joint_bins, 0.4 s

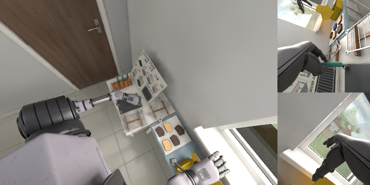R joints -25 3 140 158 40 -165, 427 -211 1128, 62 -24 -74, 75 -7 65, 96, tips 15 -12 123, 26 105 124, 5 106 125, -16 106 122, -40 102 103. L joints -25 31 105 87 -33 -107, 373 301 896, 61 -3 -79, -34 89 -30, 2, tips 14 -34 124, 21 -56 125, 5 -45 63, -12 -43 55, -28 -40 50. Torso joints 630. Base. Head 55 65. Camera 195 50 1722, 24 35 -90, 82 -57 0

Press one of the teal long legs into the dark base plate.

128 128 128 128 128 128 255 128 128 128 128 128 128 128 128 128 128 128 128 128 128 128 129 126 121 165 129 61 2 128 128 128 128 128 128 128 128 128 128 128 128 128 128 128 128 128 128 128 128 128
